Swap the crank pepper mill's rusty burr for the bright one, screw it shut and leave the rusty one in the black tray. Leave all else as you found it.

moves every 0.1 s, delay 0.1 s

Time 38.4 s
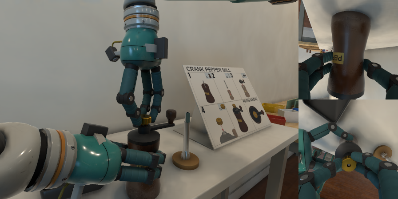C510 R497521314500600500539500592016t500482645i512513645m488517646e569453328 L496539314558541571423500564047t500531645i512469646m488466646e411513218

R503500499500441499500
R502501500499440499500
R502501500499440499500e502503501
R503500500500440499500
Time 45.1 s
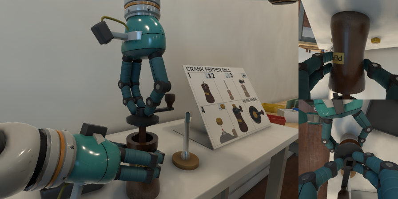C510 R497515314500600501432500574014t500484645i512515646m488515646e570453328 L495539314558541571422501563047t500532645i512469646m488467646e410512218

R501485506
R504494519
R508502532
R511515544
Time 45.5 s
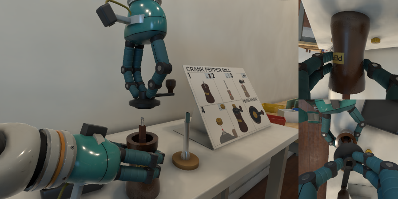C510 R499509320500600500432500574014t500484645i512515646m488515646e572452327 L495539314558541571422501563047t500532645i512469646m488467646e410513219

R512526550500500500500
R512535551e508512501
R510541548
R509546543
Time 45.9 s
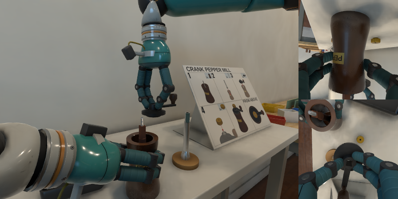C510 R504522341500600500432500574014t500484645i512515646m488515646e576457328 L495539314558541571422501563047t500532645i512469646m488467646e410513218

R508550537
R506549527
R504546517
R501535508
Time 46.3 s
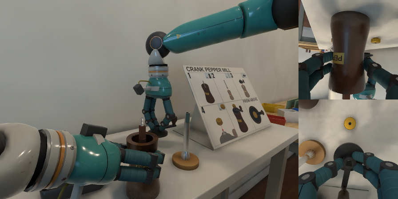C510 R507543355500600500432500574014t500484644i512515646m488515646e575465330 L495539314558541571422501563047t500532645i512469646m488467646e410513218

R500523502
R499511500
hold
hold
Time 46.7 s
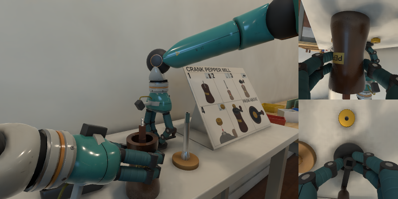C510 R507551356500600500432500574014t500484645i512515646m488515646e574470331 L495539314558541571422501563047t500532645i512469646m488467646e410513218

hold
R500501500500502500500t500508497i500494498m500494498
R500501500500503500500t500501500i500499500m500499500
R500500500500503500500t500499500i500502500m500502500
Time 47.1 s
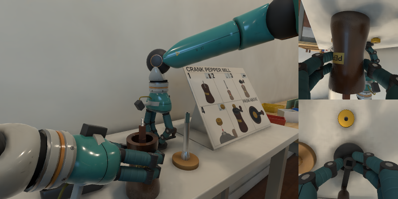C510 R507551356500600501434500575015t500483645i512515646m488515646e574470331 L495539314558541571422501563047t500532645i512469646m488467646e410513218

R500498500t500498500i500503500m500503500
R500488500500501500500t500497500i500504500m500504500
R499476498500502500500t500493500i500508500m500507500e502486498
R498464491500509500500m500507500
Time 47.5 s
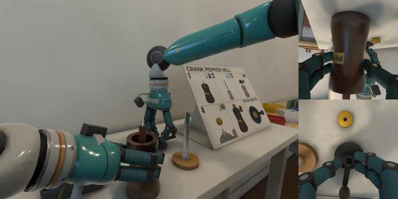C510 R507547356500600501436499577022t500480645i512519646m488519646e574469330 L495539314558541571422501563047t500532645i512469646m488467646e410513218

R496458482500516500500m500505500
R494456471499519500500t500498500
R492458462499521500500
R490461457500522500500
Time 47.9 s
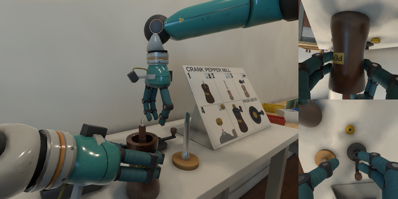C510 R505530346500600500455500590033t500475645i512525646m488525646e577461329 L495539314558541571422501563047t500532645i512469646m488467646e410513218

R489465454500522500500
R489470452499521500500
R490477453499520500500e489487499
R492489460499517499500e488489500
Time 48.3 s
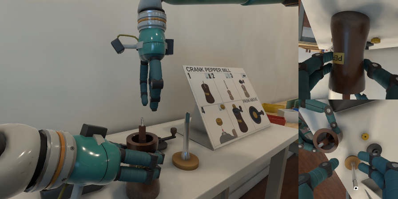C510 R501515326500600501486499599033t500474645i512525646m488525646e576455327 L495539314558541571422501563047t500532645i512469646m488467646e410513218

R493501470499512499500
R495511483500508500500
R498518494500505501500
R500522499
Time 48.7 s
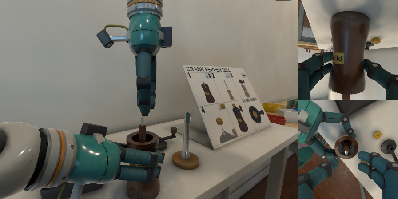C510 R498516315500600501503499600033t500474645i512525646m488525646e571452328 L495539314558541571422501563047t500532645i512469646m488467646e410513219

R500522500
R500519501
R500514501
R500508500
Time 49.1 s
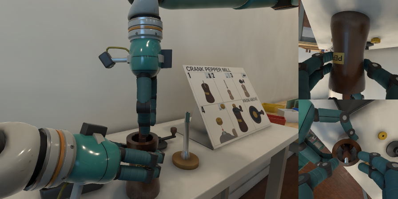C510 R499525315500600500504500600033t500474645i512525646m488525646e571456329 L495539314558541571422501563047t500532645i512469646m488467646e410513218

hold
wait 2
Rt500508501i500495501
Ri500493500
Rt500508501i500492500
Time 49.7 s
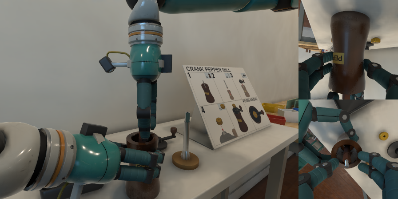C510 R499526315500600500504500600031t500476645i512524646m488525646e571457329 L495539314558541571422501563047t500532645i512469646m488467646e410513218

Rt500508499i500491498
Rt500506499i500491498
Ri500491498
Ri500492498
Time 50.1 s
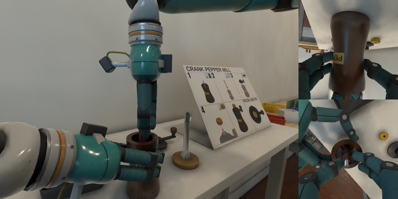C510 R499526315500600500504500600016t500486646i512514645m488525646e571457329 L495539314558541571422501563047t500532645i512469646m488467646e410513218

Rt500501500i500492498
Ri500492498
Rt500502500i500492498
Rt500503500i500492498
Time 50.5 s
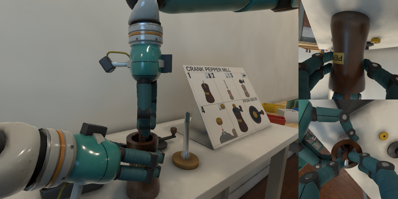C510 R499526315500600500504500600013t500486646i512507645m488525646e571457329 L495539314558541571422501563047t500532645i512469646m488467646e410513218

Rt500505499i500491497
R499499500t500506498i500489495
R499490500t500507497
R500479500
R500467499
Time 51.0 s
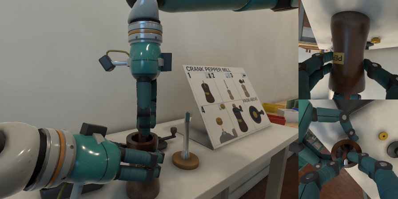C510 R498524315500600500504500600012t500487646i512506645m488525646e571456329 L495539314558541571422501563047t500532645i512469646m488467646e410513218

R500460499e501483494
R500457500e501482494
R500457500e499483494
R500458500499500499500t500501499i500494496
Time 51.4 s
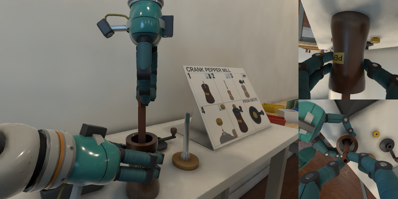C510 R498509315499600501504499600012t500487646i512506645m488525646e572450327 L495539314558541571422500563047t500532645i512469646m488467646e410512218

R500456499t500502498i500492496
R500462499t500504497i500490495
R499467500500501500500t500506497i500489494
R493478504500507500500t500509497i500489494
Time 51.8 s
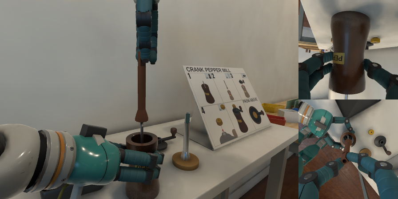C510 R498491315500600500504500600013t500485646i512505644m488525646e571444325 L495539314558541571422501563047t500532645i512469646m488467646e411512218

R486491508500514500500t500511497i500489494
R473503515500523499500
R462511521500532500500e466499503
R455519525500538500500e461501502
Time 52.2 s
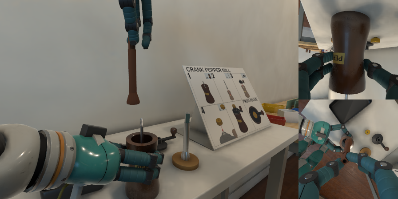C510 R492486318500600500525500597012t500486646i512505644m488525646e564443325 L495539314558541571422500563047t500532645i512469646m488467646e410512218

R453523526501541500500t500502499i500495498e458504501
R453527526501543500500t500503499i500493498
R454530525501543501500t500504498i500491496
R456532524501543501500t500506497i500490495
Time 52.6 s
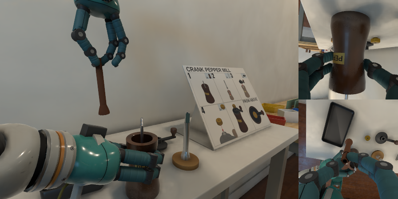C510 R472495330501600499575500566013t500486646i512506644m488525646e545444326 L495539314558541571422501563047t500532645i512469646m488467646e410512218

R459535523501542501500t500508496i500489494
R466538519501539500500t500510496i500489494
R475536514501533500500
R485528509501524501500
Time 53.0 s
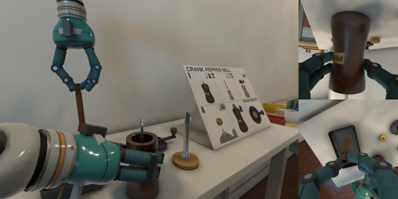C510 R455510339501600499600499510012t500486646i512505644m488525646e527452324 L495539314558541571422501563047t500532645i512469646m488467646e411512218

R494518504501515501500
R499508501
R499502500
hold
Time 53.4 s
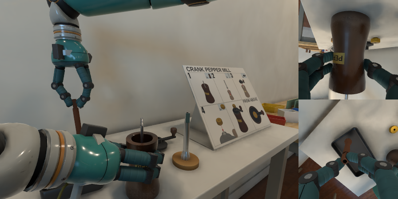C510 R451519342500600499599499485012t500486646i512505644m488525646e523457323 L495539314558541571422500563047t500532645i512469646m488467646e410512218

hold
R499509501
R498517502
R498518502
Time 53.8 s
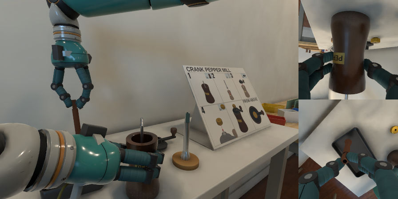C510 R451520342500600500599500485012t500486646i512505644m488525646e523457323 L495539314558541571422500563047t500532645i512469646m488467646e410512218

R499513502
R500512501
R500511499
R502506495
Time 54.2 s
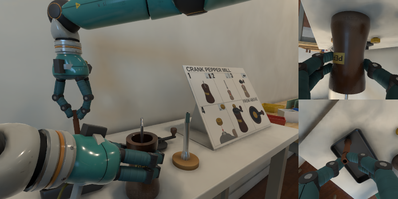C510 R450527343500600500599500485012t500486646i512505644m488525646e522461324 L495539314558541571422500563047t500532645i512469646m488467646e410512218

R504501490499501500500
R506501486498501499500t500502500i500496499
R508502482497500498500t500504500i500494498e506495502
R510504477496499498500t500505500i500492497
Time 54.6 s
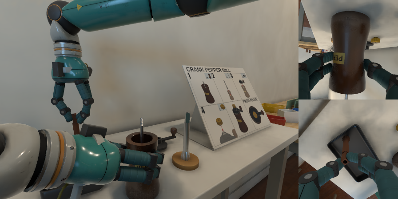C510 R452528339500600498599499484012t500486646i512505644m488525646e524461325 L495539314558541571422500563047t500532645i512469646m488467646e410512218

R511506474496500498500t500508498i500490495
R512511473495500498500t500510497i500489494
R511515474495500498500t500511495
R509517478495500498500
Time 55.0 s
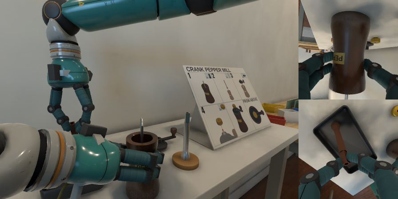C510 R456531327503600492599496485012t500486647i512504644m488525646e528460326 L495539314558541571423500563047t500532645i512469646m488467646e410512218

R507520482495500498500
R505525488496500498500t500501498i500496499
R502529494496500498500t500501498i500494498
R501526498496500499500i500492497
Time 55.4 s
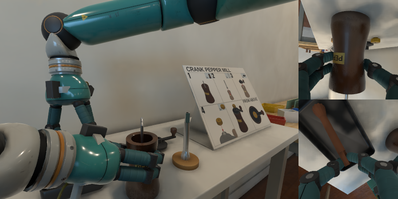C510 R460540319506599486599492485011t500487646i512505644m488525646e528465327 L495539314558541571423500563047t500532645i512469646m488467646e410512218

R500520500497500499500t500505497i500490495
R499516500t500508497i500489495
R500515500499500500500t500511497i500489494
R500511501
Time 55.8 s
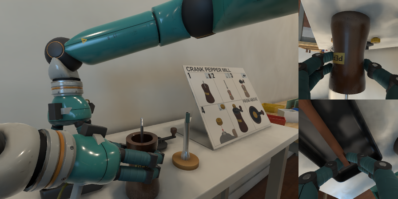C510 R460550318508598482598489486013t500484645i512504644m488525646e526471327 L495539314558541571423500563047t500532645i512469646m488467646e410512218

R500507501499500500500
Rt500504500i500498499
R500501500t500505499i500496498
Rt500507498i500494497
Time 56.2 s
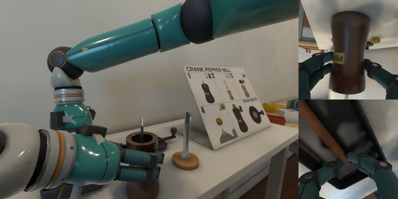C510 R460553319508598480598489486012t500486646i512505644m488525646e526473327 L495539314558541571423500563047t500532645i512469646m488467646e410512218

Rt500509496i500491495
Rt500507497i500492496
R500500500500498500500t500502499i500497499
R499500500500497500500t500498500i500501500m500501500
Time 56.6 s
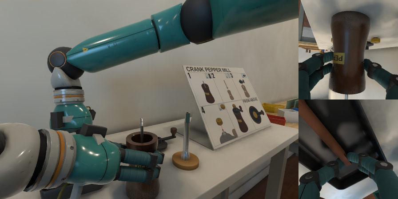C510 R460553319508598480598489486012t500487646i512506644m488525646e526473327 L495539314558541571423500563047t500532645i512469646m488467646e410512218

R499500500500498500500t500497500i500502500m500503500
R500498500500498500500t500496500i500503500m500504500
R500488500t500496500i500504500m500505500
R500477500t500489500i500515502m500508500 Lt500468489i500525494
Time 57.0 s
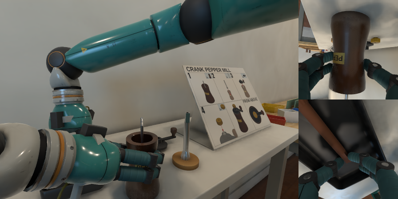C510 R460553319508598481599489489017t500483646i512508644m488527647e526473327 L495539314558541571423500563047t500532645i512469646m488467646e410512218

R501469500501499500500t500491499i500515502m500504500
R505464501501497501500t500494499m500501500e508476501
R513458503501494502500t500499499i500506501m500496500
R524455506502492502500m500494500
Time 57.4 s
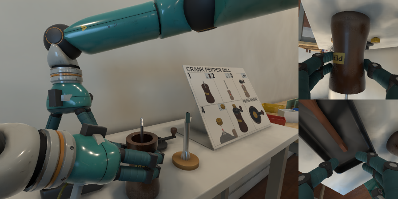C510 R461540319508598482599490492037t500473646i512522646m488533647e528466327 L495539314558541571423500563047t500532645i512469646m488467646e410512218

R535458509503491502500m500493500
R542464511503491503500i500501500
R547471513503491503500
R552477514503491502500
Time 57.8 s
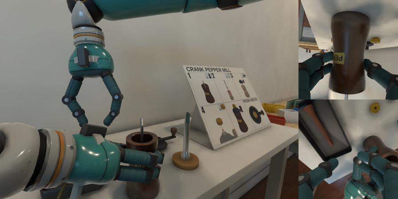C510 R474523323506599487600495504034t500474645i512524647m488526647e545455329 L495539314558541571423500563047t500532645i512469646m488467646e410512218

R554482514503491502500
R554486514503492502500
R555491515503492501500e554495488
R555494515503491501500e554497484
